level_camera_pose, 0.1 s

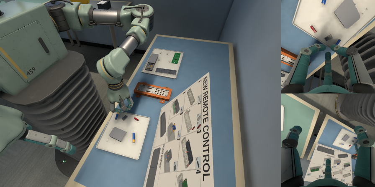R -252 305 105, 0 100 0, 39 0 92, 142, tips 0 -82 147, 71 41 147, -71 41 147. L -115 531 384, 0 100 0, -63 0 -77, 16, tips 0 16 146, 14 -8 146, -14 -8 146. Base. Camera 598, -4 75 66, 100 6 0
R437576276500600500539500592142t500500500i500500500m500500500 L471633346500600500437500423016t500500500i500500500m500500500 B500500500

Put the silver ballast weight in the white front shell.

L470634346500600500436500423016
